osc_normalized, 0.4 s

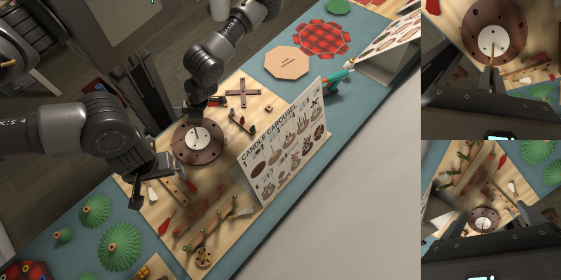R 481 -301 310, 0 0 -100, -64 -77 0, 110. L 376 -75 189, -21 -16 -96, 62 -79 0, 7. Base. Camera 712 -303 877, -31 28 -91, 77 63 -7

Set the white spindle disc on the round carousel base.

[0.000, 0.000, 0.000, 0.000, 0.000, 0.000, -1.00, 0.005, 0.004, 0.024, 0.000, 0.000, 0.000, 0.62, 0.000, 0.000, 0.000]
